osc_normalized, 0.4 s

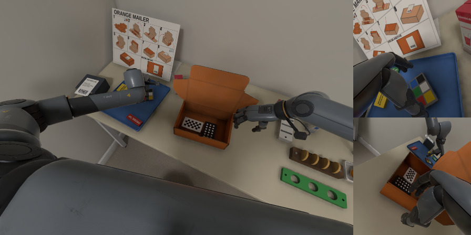R 432 -208 134, 0 0 -100, 16 99 0, 52, tips 16 13 124, 27 81 125, 6 82 125, -16 81 121. L 602 282 52, 2 0 -100, -96 -29 -2, 96, tips 17 12 122, 29 -105 124, 6 -107 125, -13 -40 67. Base. Camera 115 14 671, 49 10 -87, 21 -98 0

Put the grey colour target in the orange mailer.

[0.000, 0.000, 0.000, 0.000, 0.000, 0.000, -0.09, 0.000, 0.000, 0.000, 0.000, 0.000, 0.000, 0.000, 0.000, 0.000, 0.000, 0.000, 0.000, 0.004, -0.001, -0.002, -0.003, -0.011, 0.016, -1.00, 0.000, 0.000, 0.000, 0.000, 0.000, 0.000, 0.000, 0.000, 0.000, 0.000, 0.000, 0.000, 0.000, 0.000, 0.000]
